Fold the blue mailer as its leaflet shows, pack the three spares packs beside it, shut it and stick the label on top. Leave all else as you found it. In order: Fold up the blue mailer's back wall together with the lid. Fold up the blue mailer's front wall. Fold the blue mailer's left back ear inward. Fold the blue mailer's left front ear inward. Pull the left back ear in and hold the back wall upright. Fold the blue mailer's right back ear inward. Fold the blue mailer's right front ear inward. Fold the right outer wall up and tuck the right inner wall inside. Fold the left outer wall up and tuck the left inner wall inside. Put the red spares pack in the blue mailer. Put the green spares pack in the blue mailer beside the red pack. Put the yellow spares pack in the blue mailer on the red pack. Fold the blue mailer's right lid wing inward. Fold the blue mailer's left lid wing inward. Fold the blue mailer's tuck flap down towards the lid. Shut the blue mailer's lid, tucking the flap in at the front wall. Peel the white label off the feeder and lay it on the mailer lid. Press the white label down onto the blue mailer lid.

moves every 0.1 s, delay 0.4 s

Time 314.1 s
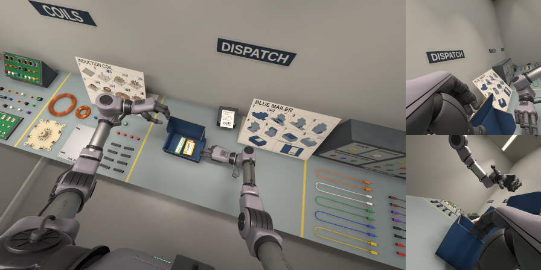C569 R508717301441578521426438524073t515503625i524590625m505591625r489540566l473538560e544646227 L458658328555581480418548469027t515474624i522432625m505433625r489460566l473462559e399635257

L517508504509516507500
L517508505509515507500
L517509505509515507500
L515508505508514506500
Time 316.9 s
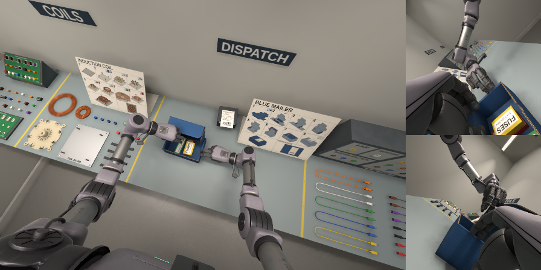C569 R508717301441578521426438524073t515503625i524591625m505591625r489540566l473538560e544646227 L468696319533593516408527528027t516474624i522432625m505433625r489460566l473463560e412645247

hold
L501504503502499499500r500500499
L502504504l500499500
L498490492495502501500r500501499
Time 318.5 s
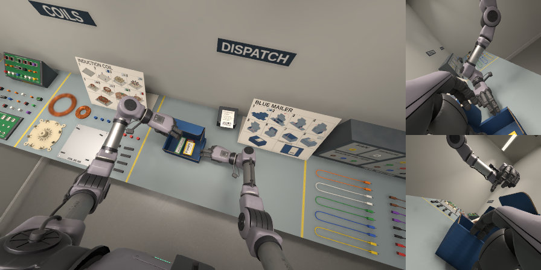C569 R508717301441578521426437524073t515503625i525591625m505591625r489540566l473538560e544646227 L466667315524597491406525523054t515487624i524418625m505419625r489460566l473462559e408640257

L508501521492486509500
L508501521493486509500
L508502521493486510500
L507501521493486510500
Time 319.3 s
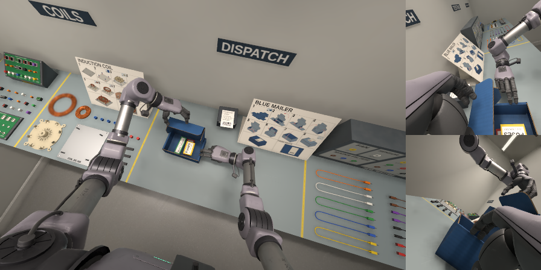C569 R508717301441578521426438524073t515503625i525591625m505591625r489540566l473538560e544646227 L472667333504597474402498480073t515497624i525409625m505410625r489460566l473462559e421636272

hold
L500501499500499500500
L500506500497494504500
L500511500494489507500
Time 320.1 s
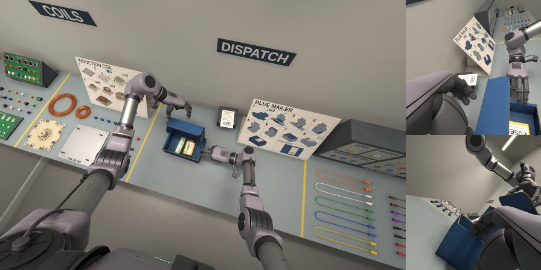C569 R508717301441578521426437524073t515503625i524591625m505591625r489540566l473538560e544646227 L473668337499594466407486465073t515497624i525409625m505410625r489460566l473462559e425634274

L497520488505502492500
L496518484508505490500
L495516479509506490500
L493515475510506491500
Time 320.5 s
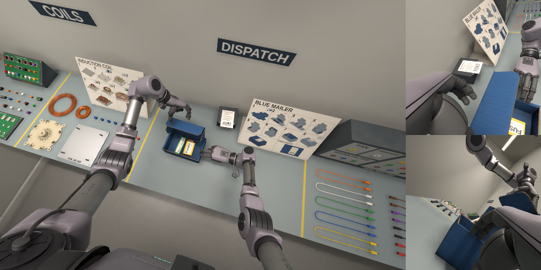C569 R508717301441578521426438524073t515503625i524591625m505591625r489540566l473538560e544646227 L473675337498592460415477452073t515497624i525409625m505410625r489460566l473462559e425636272

L492514475510504492500
L492515475509503492500t499498501
L493517478508502492500t499497501
L493520480507502492500
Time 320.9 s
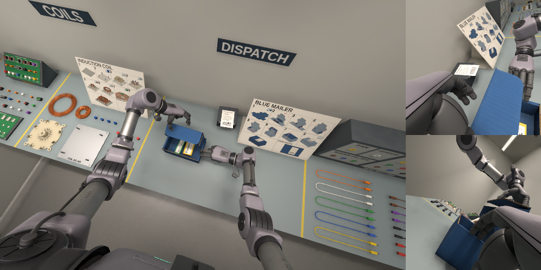C569 R508717301441578521426437524073t515503625i524591625m505591625r489540566l473538560e544646227 L471682330508595470410493457074t516499624i525409625m505410625r489460566l473462559e418641261

L493522482506503492500
L494523483505503492500t498496500
L495524485505503492500
L495525486505503492500t499497500i500503500m500502500
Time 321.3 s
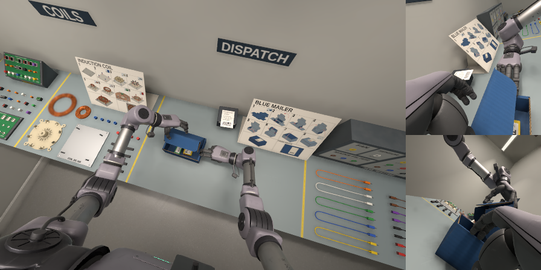C569 R508717301441578521426437524073t515503625i524591625m505591625r489540566l473538560e544646227 L468688321517597482409509460074t516499625i525409625m505410625r489460566l473462559e410644248

L496526488505502493500t500494500i500505500m500504499r500499498l500500498
L496525490504500495500r500500497
L498516493503500497500i500505501m500503500l500500497
L499507497t499495500i500505500m500503500r500500497
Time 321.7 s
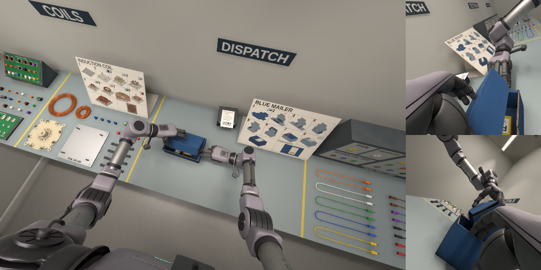C569 R508717301441578521426437524073t515503625i524591625m505591625r489540566l473538560e544646227 L466699314529595488409523466073t516497625i525409625m505410625r489460566l473462559e408646240

Lr500500497l500500498
Lt498497500m500502500r500499498l500499498
Lt498498500i500502500l500499499
L502501499499501502500t498500500i500500501m500499501r500500501l500500501
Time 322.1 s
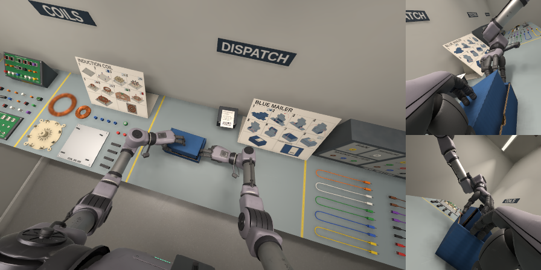C569 R508717301441578521426437524073t515503625i524591625m505591625r489540566l473538560e544646227 L465705312534594492410530467069t517495625i524411625m505412625r489460563l473462557e409647237

L503501498499502504500t498504500i500496501m500495501r500500504l500501503
L504501497499503505500t498506500i501493501m500492501r500501505l500501504
L504503496499503506500t498500500i500498500m500497500
L501505494500498508500t498502500i500497500m500496500l500500502
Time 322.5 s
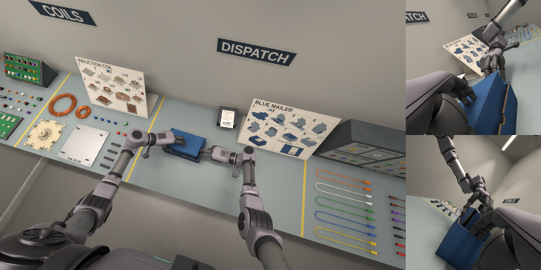C569 R508717301441578521426437524073t515503625i524591625m505591625r489540566l473538560e544646227 L465705311533594492410529467069t517496625i524412625m505413625r489459561l473462555e409647237

L498507491501492511500t499505499i501495499m500494499r500500501
L493509489504491510500i501493499m500493499
L490509490506493508500t500504500
L487509490507494507500i500497499m500499500
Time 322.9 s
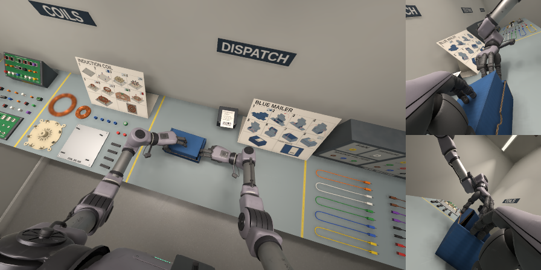C569 R508717301441578521426437524073t515503625i524591625m505591625r489540566l473538560e544646227 L466706310525596491408521467079t515500625i525406626m505406625r489460566l473463559e410647236

L487508490507495506500i500500501
L490502489504497504500i500501501m500503501
L494496488i500503501m500504501
L497499492
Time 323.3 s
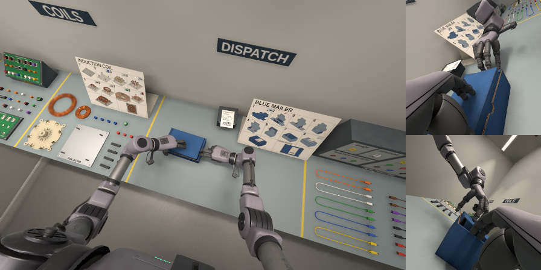C569 R508717301441578521426437524073t515503625i524591625m505591625r489540566l473538560e544646227 L462710307513599501410512458093t515506624i526399625m505397624r489460566l473463559e405647227

L499506495
L500510497m500501500
L500511497
L500507498t500499500
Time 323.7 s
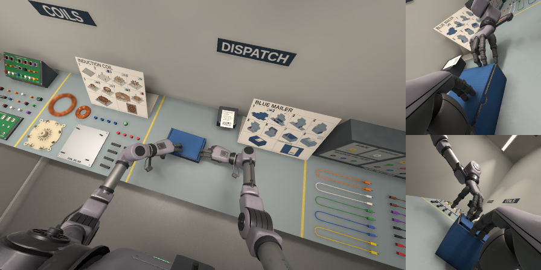C569 R508717301441578521426437524073t515503625i524591625m505591625r489540566l473538560e544646227 L458710303509599505411510456090t515506624i525401626m505401625r489460566l473463559e402645222

hold
Lm500501501
hold
R502511496 L500501498
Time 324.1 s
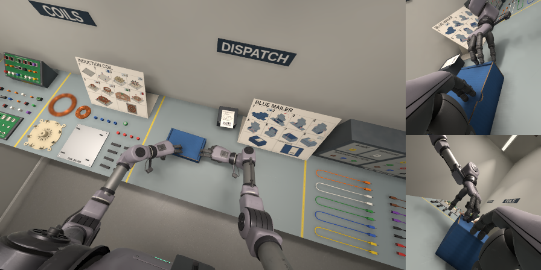C569 R508717301441578521426438524073t515503625i524591625m505591625r489540566l473538560e544646227 L458712302510599505411511456089t515505624i525401626m505401625r489460566l473463559e403645221

R502502496 L500486498498501501500m500502501
R503492496 L502471497497502500500m500502501
R506485495 L503471495494505498500
R508483495499501498500i500499500m500491499 L506483491491508497500m500499500
R505485502503506503500t500503500i500495500m500512503 L508490491489510495500
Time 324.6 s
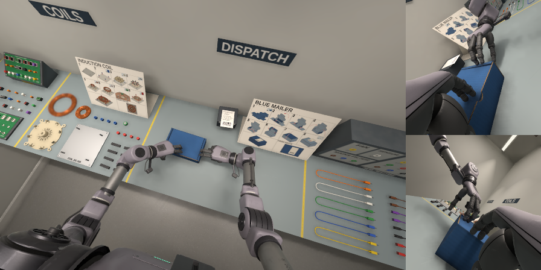C569 R508717301441578521425438524073t515503625i524590625m505590625r489540566l473538560e543646225 L458712302510599505411511456089t515505624i525401626m505401625r489460566l473463559e402645221

R501490509507510507500t500507500i499492500m500516504 L508493491488511495500
R500494511508513508500t500510500i499490500m500513502 L508495490488512495500
R502494511508514508500t500510500i499489500 L508494490488512495500
R505493510508515508500t500510500i499489500 L508494490488511495500
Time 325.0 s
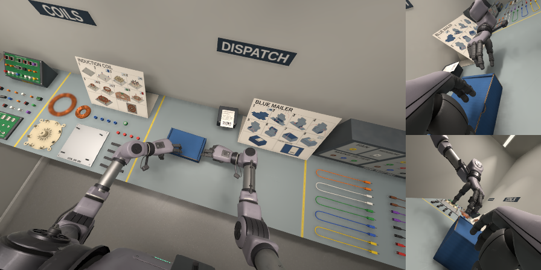C570 R510709297444580521425440527060t515503625i524589626m505567623r489540566l473538560e539647214 L459700297513599495407510464088t515505624i525401626m505402626r489460566l473463559e398642224

R507493509508515508500t500511500i500495500 L507495491489510495500
R509494509506516508500t500504500i500496500 L505498494493507497500
R511495508505516507500t500504500i500498500
R514496507505516506500t500502499m500498499 L500500500499500500500
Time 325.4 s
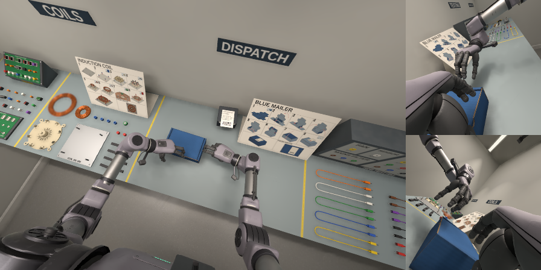C569 R511707305441570541438429532051t515513625i523577626m505582626r489540566l473538560e541651212 L464699294518595475403512477088t515505624i525401626m505401626r489460566l473463559e404646232

R516496506504517506500t501509498i500495499m500494499r500500498l500500498
R518497505502517506500t500502500i500499500m500497500r500500499l500500499
R519499503501517506500m500496500l500500501
R522501502501518506500m500496501r500500501l500500501
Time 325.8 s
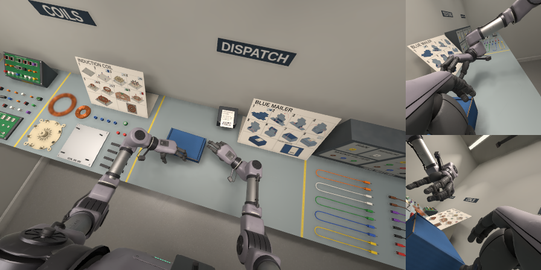C569 R516704310447558562456419538041t515521625i523571626m505582625r489540566l473538560e543652207 L465698292519592465402514484088t515505624i525401626m505401626r489460566l473463559e407646235

R523502500500518506500i500501500m500495500
R524504498498517505500m500495500
R525505497497517505500m500496500
R526507495496517505500
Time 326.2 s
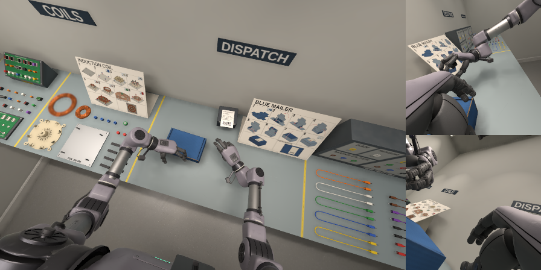C569 R524702312458553574472415545035t515524625i523570625m505578625r489540565l473537559e544653201 L465697292519592465402514484088t515505624i525401626m505401626r489460566l473463559e407646235

R526509493494517505500
R526512490493517505500
R523511489494515505500
R514507493496509503500
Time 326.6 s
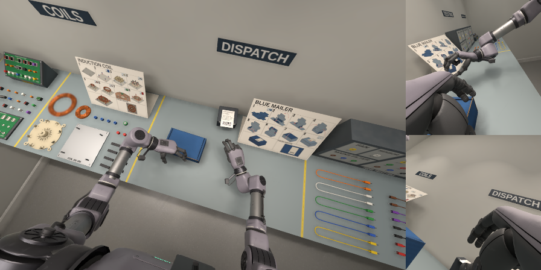C569 R535704312473553581491415552033t515523625i523571625m505572625r489540566l473538560e546653195 L465698292519592465402514484088t515505624i525401626m505401626r489460566l473463559e407646235

R505503498
hold
hold
hold
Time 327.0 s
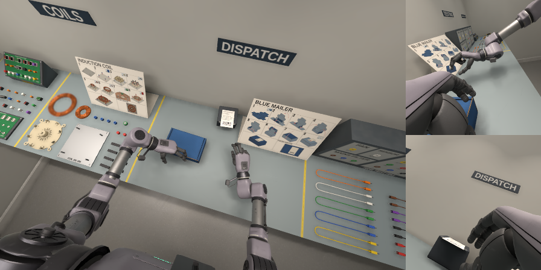C569 R546709308487559580510421560033t515523625i523571625m505571625r489540566l473538560e546654189 L465698292519592465402514484088t515505624i525401626m505401626r489460566l473463559e407646235

hold
R500500500
hold
hold
Lt505498501i500497499
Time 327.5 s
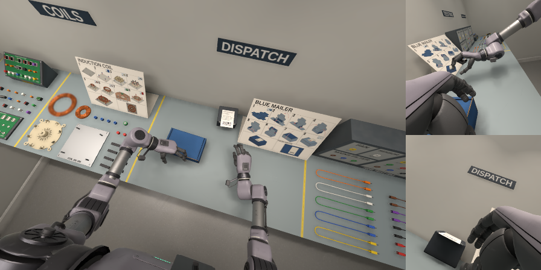C569 R546709308488559580511421560033t515523625i523571625m505571625r489540566l473538560e547654190 L465698292519592465402514484088t515505624i525401626m505401626r489460566l473463559e407646235

Lt533478500i501488496m500491499r500501506l500500501
Lt555450487i503469485m500477498r500492533l501501513
Lt552425468i504462476m500459487r497450553l496478540
Lt518417453m500457479r492406533l487435538
Lt486435460m500470480r491404498l483418513
Lt477464478i501495495m500487489r494440477l487439490
Lt486489496i500500499m500498498
